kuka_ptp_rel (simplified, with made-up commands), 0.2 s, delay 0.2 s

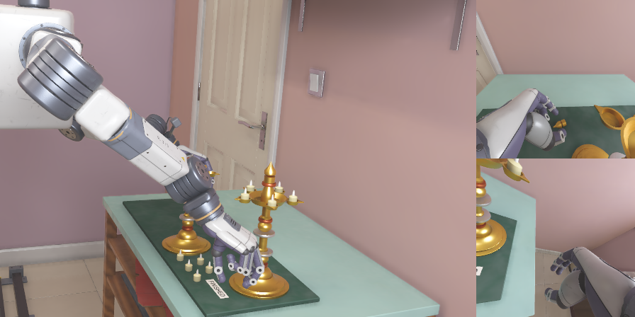R joints 79 98 -119 116 24 -40 87, 378 -521 933, 0 0 -100, 86 -50 0, 34, tips 15 22 124, 24 71 125, 6 72 126, -10 40 66, -21 39 60. L joints 27 32 -57 112 8 -58 95, 516 22 950, 15 -59 -79, -97 -26 0, 17, tips 15 -24 124, 16 -69 125, 6 -43 74, -10 -40 66, -22 -39 59. Torso joints 825. Base. Camera -83 -1474 1440, 41 88 -24, 91 -40 8

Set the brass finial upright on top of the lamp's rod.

R: GRIP(34.0)
L: PTP_REL {A1 -0.97, A2 -1.76, A3 0.36, A4 -4.37, A5 -2.20, A6 3.56, A7 1.03}
L: GRIP(20.4)
